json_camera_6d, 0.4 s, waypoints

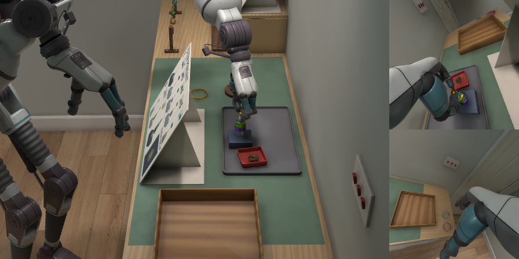R -217 -28 1349, 2 83 56, 85 28 -44, 119, tips 21 -14 152, 30 130 154, 6 130 155. L 149 -47 1908, 1 82 57, -34 -53 78, 7, tips 24 -38 134, 26 -78 135, 8 -54 93. Base. Camera 1150, -2 -83 -56
{"right": {"position": [-0.217, -0.028, 1.349], "rotation": [0.522, -0.487, 0.700, 0.853, 0.280, -0.441], "gripper": 0.119, "thumb": [0.021, -0.014, 0.152], "index": [0.030, 0.130, 0.154], "middle": [0.006, 0.130, 0.155]}, "left": {"position": [0.149, -0.047, 1.908], "rotation": [-0.939, 0.205, -0.278, -0.345, -0.528, 0.776], "gripper": 0.007, "thumb": [0.024, -0.038, 0.134], "index": [0.026, -0.078, 0.135], "middle": [0.008, -0.054, 0.093]}, "base": [0.000, 0.000, 0.000]}

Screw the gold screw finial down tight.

{"right": {"position": [-0.217, -0.027, 1.349], "rotation": [0.522, -0.487, 0.700, 0.853, 0.279, -0.441], "gripper": 0.119, "thumb": [0.021, -0.014, 0.152], "index": [0.030, 0.130, 0.154], "middle": [0.006, 0.130, 0.155]}, "left": {"position": [0.149, -0.048, 1.910], "rotation": [-0.674, 0.428, -0.603, -0.739, -0.367, 0.565], "gripper": 0.007, "thumb": [0.024, -0.039, 0.134], "index": [0.026, -0.077, 0.135], "middle": [0.008, -0.054, 0.093]}, "base": [0.000, 0.000, 0.000]}
